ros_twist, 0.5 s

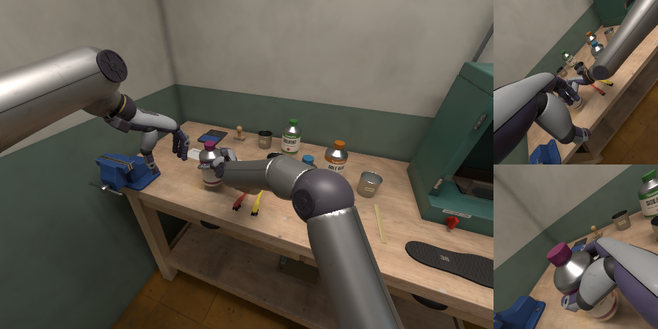R 726 111 122, 39 86 -34, 91 -41 0, 68, tips 15 8 136, 26 91 138, 5 93 138, -16 96 133. L 515 172 267, 2 1 -100, -73 68 -1, 62, tips 17 -12 137, 26 -90 138, 6 -91 138, -15 -91 134. Camera 58 -4 580, 81 -4 -59, -4 -100 0

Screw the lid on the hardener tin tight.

right_twist: {linear: {x: 0.051, y: 0.014, z: -0.054}, angular: {x: -0.01, y: -0.01, z: 0.15}}
right_gripper: {position: 0.053}
right_thumb: {thumb_x: 0.000, thumb_y: 0.000, thumb_z: 0.000}
right_index: {index_x: 0.000, index_y: 0.000, index_z: 0.000}
right_middle: {middle_x: 0.000, middle_y: 0.000, middle_z: 0.000}
right_ring: {ring_x: -0.002, ring_y: 0.001, ring_z: -0.001}
left_twist: {linear: {x: -0.003, y: 0.007, z: 0.002}, angular: {x: 0.01, y: 0.00, z: 0.02}}
left_gripper: {position: 0.062}
left_thumb: {thumb_x: 0.000, thumb_y: 0.000, thumb_z: 0.000}
left_index: {index_x: 0.000, index_y: 0.000, index_z: 0.000}
left_middle: {middle_x: 0.000, middle_y: 0.000, middle_z: 0.000}
left_ring: {ring_x: 0.000, ring_y: 0.000, ring_z: 0.000}
